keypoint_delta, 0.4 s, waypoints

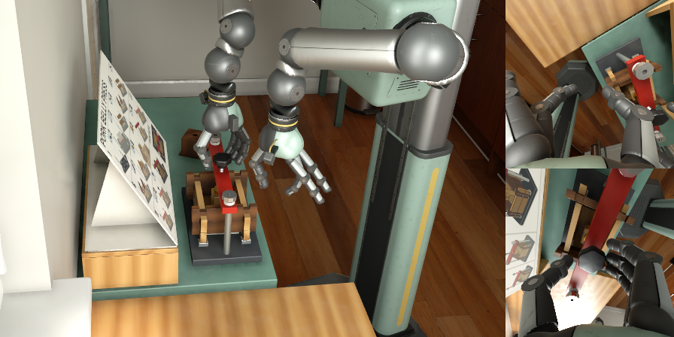R -20 880 1380, 2 100 0, 83 -2 56, 52, tips 0 -35 145, 23 34 146, 0 34 147, -23 33 146. L 102 854 1244, 0 100 0, -92 0 39, 38, tips 0 29 145, 23 -102 129, 0 -27 146, -23 -103 129. Base. Camera 1078, 3 55 84, 100 -6 0

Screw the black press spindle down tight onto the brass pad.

R504500499550500475440501528t500500500i500500500m500500500r500500500 L500500500504500498496500501t500500500i500500500m500500500r500500500 B500500500
